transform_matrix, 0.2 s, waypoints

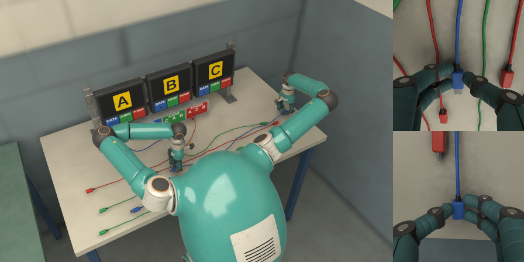R 398 -622 854, 4 -10 -99, 99 15 2, 11, tips 0 -14 144, 12 13 146, -12 13 146. L 340 56 846, 2 10 -99, -100 9 -1, 10, tips 0 13 145, 12 -14 146, -12 -14 146. Base. Camera -609 439 2087, 63 -33 -70, -48 -88 -2
right matrix: -0.144 0.989 0.038 0.398 0.984 0.147 -0.100 -0.622 -0.104 0.023 -0.994 0.854; gripper: 0.011; thumb: 0.000 -0.014 0.144; index: 0.012 0.013 0.146; middle: -0.012 0.013 0.146
left matrix: -0.090 -0.996 0.016 0.340 -0.991 0.091 0.102 0.056 -0.103 -0.007 -0.995 0.846; gripper: 0.010; thumb: 0.000 0.013 0.145; index: 0.012 -0.014 0.146; middle: -0.012 -0.014 0.146
base: 0.000 0.000 0.000

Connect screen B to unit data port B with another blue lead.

right matrix: -0.278 0.959 0.051 0.404 0.955 0.282 -0.094 -0.591 -0.104 0.023 -0.994 0.894; gripper: 0.000; thumb: 0.000 0.002 0.137; index: 0.012 -0.001 0.140; middle: -0.012 -0.001 0.140
left matrix: -0.229 -0.973 0.033 0.340 -0.968 0.231 0.101 0.056 -0.106 -0.009 -0.994 0.866; gripper: 0.000; thumb: 0.000 0.000 0.139; index: 0.012 -0.003 0.142; middle: -0.012 -0.002 0.141
